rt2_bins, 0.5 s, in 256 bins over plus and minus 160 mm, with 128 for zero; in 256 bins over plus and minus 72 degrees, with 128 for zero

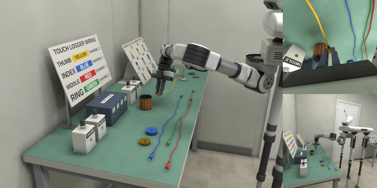R 710 -28 83, 9 35 -93, -97 26 0, 12. Base. Camera 398 1232 563, 29 -89 -35, -95 -31 -1

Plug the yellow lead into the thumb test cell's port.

0 130 139 141 127 129 119 255 128 128 128
